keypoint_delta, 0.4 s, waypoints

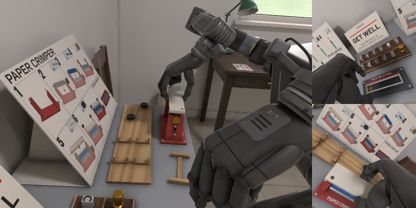R 82 301 661, 0 100 -2, -100 0 2, 39, tips 15 20 124, 24 74 125, 6 74 125, -10 43 56, -22 42 51. L 101 235 212, 0 100 0, 98 0 20, 26, tips 15 -19 124, 15 -75 125, 6 -44 74, -10 -40 66, -21 -39 59. Base. Camera 423, 3 45 89, 100 -7 0

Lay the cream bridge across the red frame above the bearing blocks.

R500511500485499500514499499t502522495i499488498m499489497r500500500l500500500 L500500500496500499505500501t500500500i500500500m500500500r500500500l501500500 B500500500
